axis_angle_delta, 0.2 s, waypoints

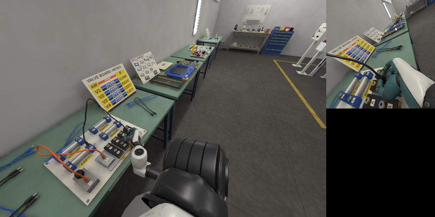R 423 -368 83, 94 -3 -34, -3 -100 0, 1, tips 17 35 106, 18 57 108, 7 45 63, -10 43 55, -22 42 51. Base. Head -64 40. Camera 30 -80 661, 32 -68 -65, -90 -43 1

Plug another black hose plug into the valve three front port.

position: 0.0 -0.1 -0.4; rotation: -0.20 0.64 -0.74 0.7; gripper: 0.0; thumb: 0.3 2.0 -1.2; index: 0.5 -2.0 -1.5; middle: 0.0 0.0 -0.1; ring: 0.0 0.0 0.1; little: 0.0 0.0 0.0
base: 0.0 0.0 0.0
